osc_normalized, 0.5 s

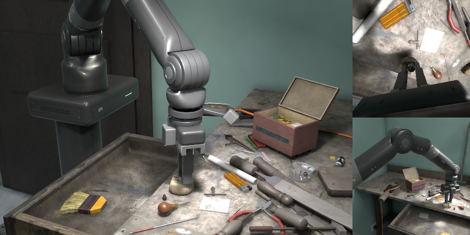R 609 -421 39, -1 0 -100, 63 -78 0, 21. Camera 906 -1108 453, -39 85 -36, 91 42 0

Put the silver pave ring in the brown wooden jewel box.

[0.043, 0.089, 0.337, 0.001, 0.000, 0.029, 0.99]
